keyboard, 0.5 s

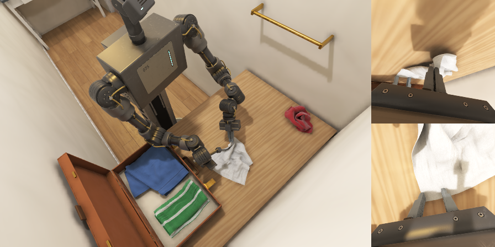R -18 1131 361, 16 98 14, 66 0 -76, 40. L 115 1091 481, 6 79 -61, 93 -27 -26, 2. Base. Camera 1927, -12 87 48, 99 14 0

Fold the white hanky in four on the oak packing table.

R> f4 x4 L> x2
